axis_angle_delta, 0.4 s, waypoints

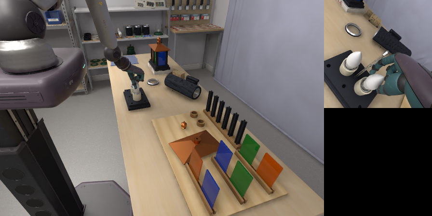R 296 410 126, 1 3 -100, 81 58 3, 5, tips -2 34 125, 32 63 125, 7 45 70, -10 42 61, -22 41 56. Base. Camera 367 -487 578, 7 82 -56, 100 -8 1

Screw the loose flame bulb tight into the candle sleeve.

position: 0.0 0.0 0.0; gripper: 0.0; thumb: 1.1 0.3 -0.1; index: -0.8 -0.5 -0.3; middle: 0.0 0.0 -0.1; ring: 0.0 0.0 0.0; little: 0.1 0.0 -0.1
base: 0.0 0.0 0.0
